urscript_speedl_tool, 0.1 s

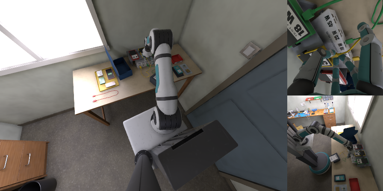R 32 740 854, -6 94 33, -87 11 -49, 10, tips 0 -12 146, 90 -29 145, 12 10 148, -4 11 146, -90 -29 144. Base. Camera 1692, 0 89 46, 100 0 0

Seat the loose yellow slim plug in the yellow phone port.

speedl(in_tool([0.000, 0.000, 0.000, -0.02, 0.06, 0.00]), a=5)
rq_move(255)
set_thumb([0.000, 0.000, 0.000])
set_index([0.000, 0.000, 0.000])
set_middle([0.000, 0.000, 0.000])
set_ring([0.000, 0.000, 0.000])
set_little([0.000, 0.000, 0.000])
set_base([0.000, 0.000, 0.00])
